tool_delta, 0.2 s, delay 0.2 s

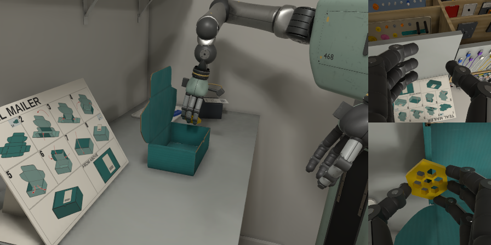R 49 359 1101, -14 99 3, -24 0 -97, 49, tips 0 -35 145, 23 30 147, 0 32 146, -23 11 146. L 281 272 527, -45 89 -2, -35 -19 -92, 39, tips 0 33 145, 23 -24 147, 0 -24 147, -23 -24 146. Base. Camera 1325, 2 33 94, 100 -7 0

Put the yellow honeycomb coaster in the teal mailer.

R495613499500508503485t500510498i500493499m500493499r500497499 L501500499500500500501t500501500i500500500m500500500r500500500 B500500500
